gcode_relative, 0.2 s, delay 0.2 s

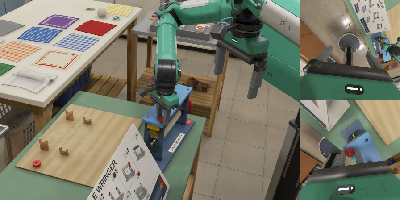R 374 -308 220, 0 0 -100, 17 -99 0, 29. L 420 57 593, 0 0 -100, 0 -100 0, 110. Base. Camera 952 572 999, -42 -72 -55, -87 48 4

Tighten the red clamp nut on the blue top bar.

T1 G91 G1 X0.0 Y0.0 Z0.0 A0.0 B0.0 C-3.2 S0.0
